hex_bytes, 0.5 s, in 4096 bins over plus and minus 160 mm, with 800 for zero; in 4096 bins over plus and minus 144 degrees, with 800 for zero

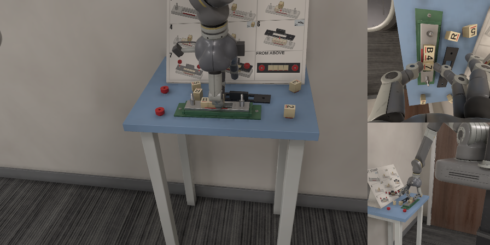R 49 422 714, 3 99 15, 21 -15 96, 20, tips 0 -24 175, 30 95 176, 0 19 178, -30 95 177. Base. Camera 477, -6 57 82, 99 11 0

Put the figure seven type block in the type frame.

8097F6841827800800F6C800800800800800800800800800800800800800800800
